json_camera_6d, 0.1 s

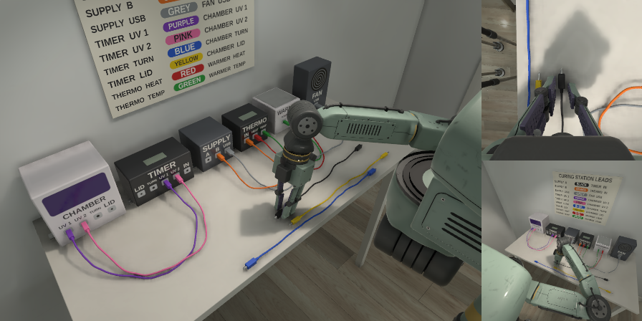R 112 119 838, -11 85 51, -69 -44 57, 22. Base. Camera 647, -3 -77 -63
{"arm": {"position": [0.112, 0.119, 0.838], "rotation": [-0.711, 0.291, -0.641, -0.695, -0.436, 0.572], "gripper": 0.022}, "base": [0.000, 0.000, 0.000]}

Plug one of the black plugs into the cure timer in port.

{"arm": {"position": [0.112, 0.121, 0.839], "rotation": [-0.711, 0.290, -0.640, -0.694, -0.436, 0.573], "gripper": 0.022}, "base": [0.000, 0.000, 0.000]}
